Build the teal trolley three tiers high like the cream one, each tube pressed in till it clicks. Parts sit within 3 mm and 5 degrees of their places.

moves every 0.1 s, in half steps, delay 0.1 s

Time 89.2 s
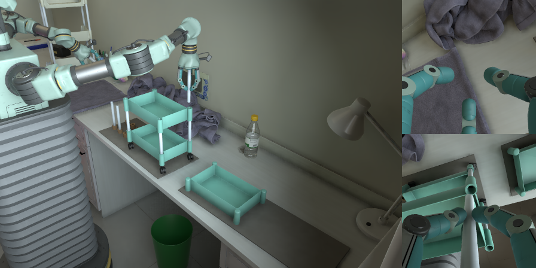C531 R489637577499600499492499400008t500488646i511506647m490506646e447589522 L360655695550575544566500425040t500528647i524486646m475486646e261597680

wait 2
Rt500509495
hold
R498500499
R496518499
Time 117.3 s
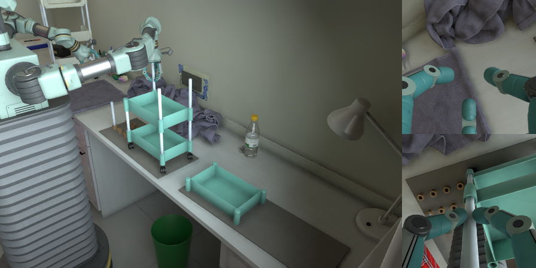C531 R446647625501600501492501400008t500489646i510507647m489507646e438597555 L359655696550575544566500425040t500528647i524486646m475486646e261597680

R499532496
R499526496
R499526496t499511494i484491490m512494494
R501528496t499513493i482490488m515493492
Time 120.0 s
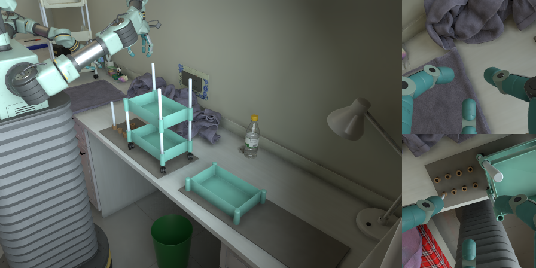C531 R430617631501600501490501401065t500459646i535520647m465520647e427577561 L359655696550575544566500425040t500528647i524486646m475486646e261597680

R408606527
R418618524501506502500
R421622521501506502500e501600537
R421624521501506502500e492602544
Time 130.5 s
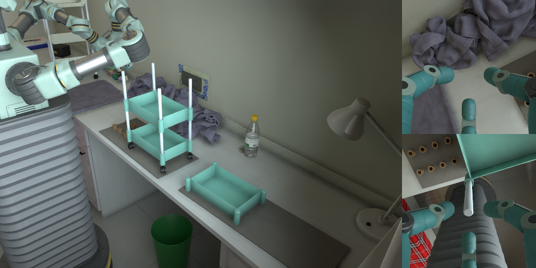C531 R418619598501600501493501400039t500472647i524514647m476514646e441580534 L392636672550575543566500425040t500528647i524486646m475486646e302577677

R599474475509468472500 L584448431
R609478474510466470500 L584448433
R611480473509464468500 L584450433
R612480475511464466500 L584450433498500501500
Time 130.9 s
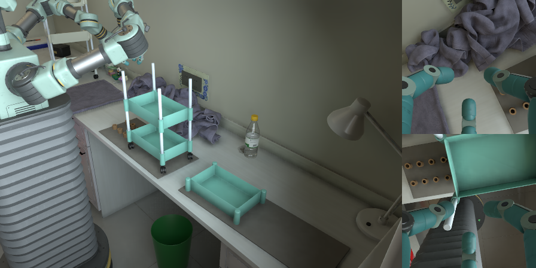C531 R431614595513599506508505400039t500472647i524514647m476514646e441575526 L406629662549576544566501425040t500528647i524486646m475486646e317571670

R610480476511464466500 L583450434
R610480476511464466500 L583448436
R611482473511464467500 L583448436
R611482473511464467500 L581450436
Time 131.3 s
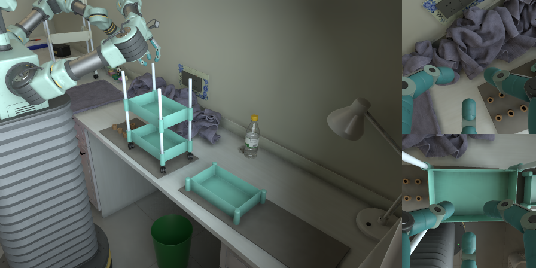C531 R450611592528595516528507404039t500472647i524514647m476514646e442574516 L419621652548576543566500425040t500528647i524486646m475486646e330566661

R611482473511466467500 L581450434
R610482476511466466500 L581448434
R610480476511466466500 L581448436
R608482476509466468500 L578450439
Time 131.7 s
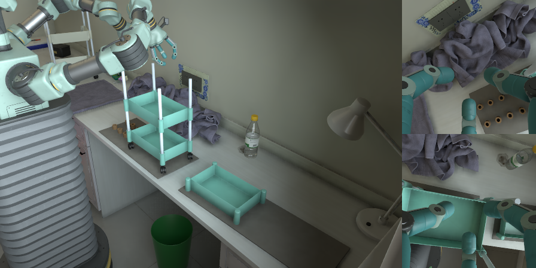C531 R470609588541587529549506413039t500472647i524514647m476514646e444580503 L435613641548576543566501425040t500528647i524486646m475486646e345563646

R598482479508468471500 L568456447
R582486482507474475500 L553464455
R553488488505482482500 L533476471
hold
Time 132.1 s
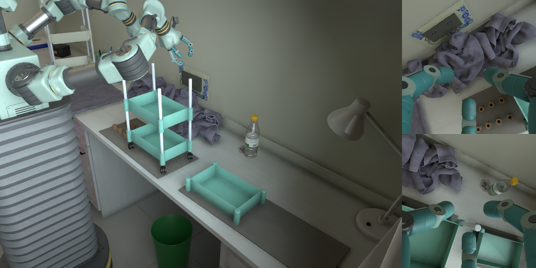C531 R486606585547578540564501423039t500472647i524514647m476514646e445584496 L446606632548576543566501425040t500528647i524486646m475486646e353562635

hold
R496496501 L496496501
hold
L498498499498500501500
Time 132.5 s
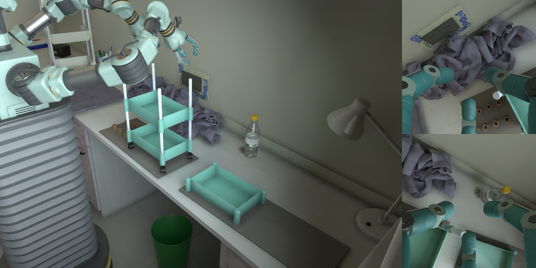C531 R488606585549576542566500425039t500472647i524514647m476514646e445585496 L447605632548576543566500425040t500528647i524486646m475486646e353562634

L498498499
hold
hold
hold
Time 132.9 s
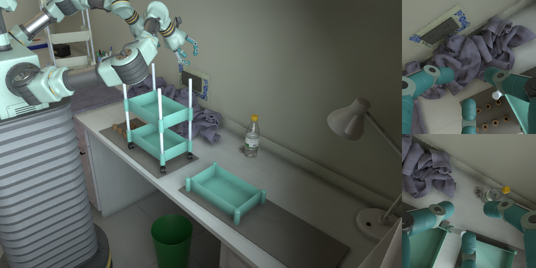C531 R489606585549576542566500425039t500472647i524514647m476514646e445585496 L448605631548577542566500425040t500528647i524486646m475486646e353563633

hold
R493496504 L494498502
R491494505 L493496504
R491494505
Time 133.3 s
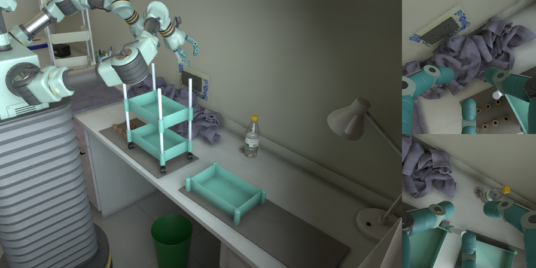C531 R488606585549576542566500425039t500472647i524514647m476514646e445585496 L447605632548577542566500425040t500528647i524486646m475486646e353563634

hold
hold
hold
hold
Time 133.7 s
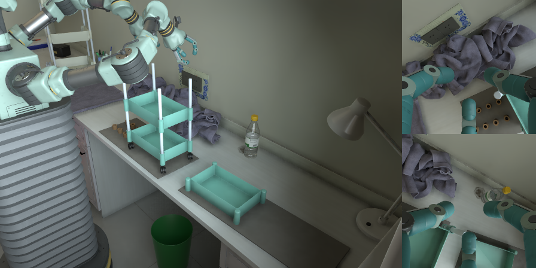C531 R488605586549576542566500425039t500472647i524514647m476514646e445585496 L447605632548577542566500425040t500528647i524486646m475486646e353562634

B500499500
B499495500
B496489501
B494482502
R498498492 L498498492502500499500 B492475502
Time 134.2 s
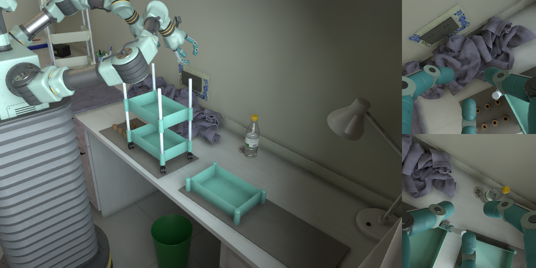C531 R488605584549577542566500425039t500472647i524514647m476514646e446585494 L448606631548577542566500425040t500528647i524486646m475486646e354562632

B490468502
B488462502
B486456503
B485451503
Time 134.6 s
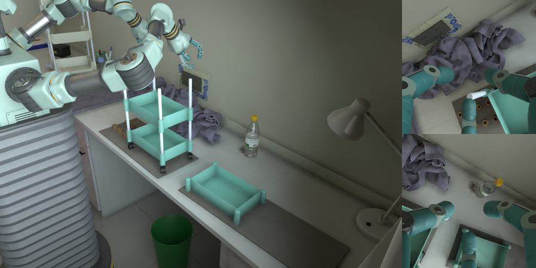C531 R494605572548576543566500425039t500472647i524514647m476514646e451585484 L453605618548577543567500425040t500528647i524486646m475486646e358562621

B483447504
B482443504
B481440505
B481437505
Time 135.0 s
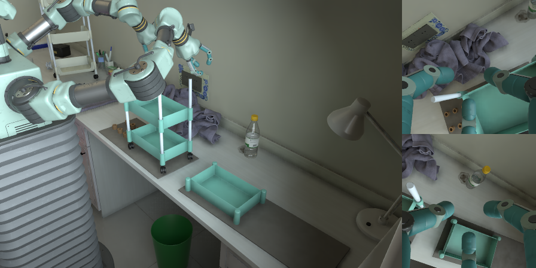C531 R503606553548577543567500426039t500472647i524514647m476514646e460585465 L461606599547577544568500426040t500528647i524486646m475486646e366562602

B480435504
B479434504
B479434505
B480435505
